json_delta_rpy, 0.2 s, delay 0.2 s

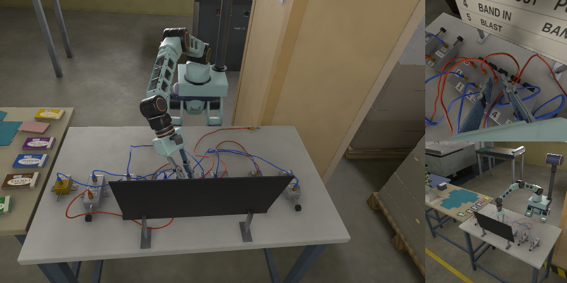R 769 -86 1026, 42 40 -81, 72 -69 3, 24. Base. Camera 1406 -137 1809, -72 14 -68, 11 99 9

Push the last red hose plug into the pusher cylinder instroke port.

{"arm": {"position": {"x": -5.0, "y": -4.0, "z": 43.0}, "rotation": {"roll": 0.0, "pitch": 0.2, "yaw": -0.1}}}
